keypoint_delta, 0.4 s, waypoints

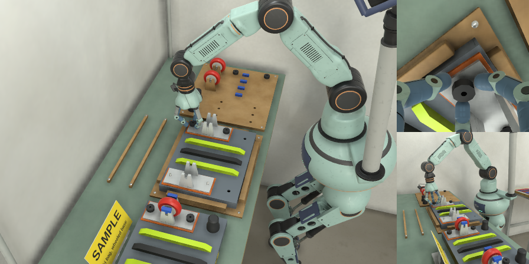R -13 1020 1156, 13 99 -4, 98 -12 13, 31, tips 0 -23 146, 19 12 146, -21 12 147. Base. Camera 1074, 1 68 73, 100 -1 0

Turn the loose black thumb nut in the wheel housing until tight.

R500500499513497467487503535t500499500i502500501m501500501 B500500500
